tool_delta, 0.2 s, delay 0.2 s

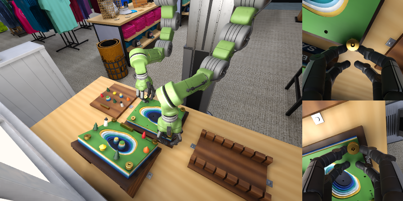R -78 556 567, 5 100 -5, 74 0 67, 19, tips 19 -16 147, 18 19 147, -18 13 146, -18 -13 146. L 26 556 297, -2 100 -8, 99 0 -16, 19, tips 18 17 146, 18 -18 147, -18 -12 145, -18 11 145. Base. Camera 622, -7 71 70, 100 10 0

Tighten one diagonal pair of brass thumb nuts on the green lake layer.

R501501500500499500485t500501500i500495499m500502500r500498500 L513487499506502581498t500500500i500501499m500495501r500505501 B500500500
